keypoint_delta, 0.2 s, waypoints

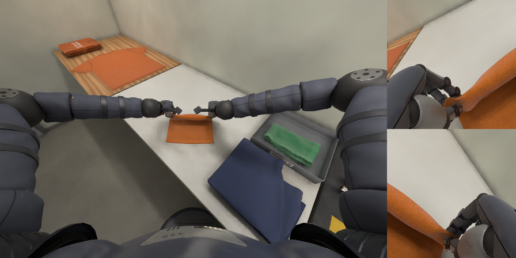R 89 501 480, -6 99 16, -4 -16 99, 0, tips 14 43 122, 16 59 126, 4 56 125, -12 51 122, -28 53 109. L -121 503 485, 7 99 15, -14 15 -98, 0, tips 20 -46 122, 29 -59 127, 4 -53 124, -12 -51 122, -27 -52 110. Base. Head 0 52. Camera 564, 0 78 62, 100 0 0

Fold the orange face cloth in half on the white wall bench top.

R500503479500497517500495516t505529484i504477491m501491495r500500500l500499500 L497502478505497519504494519t500472484i491522490m501505498r500499500l500500500
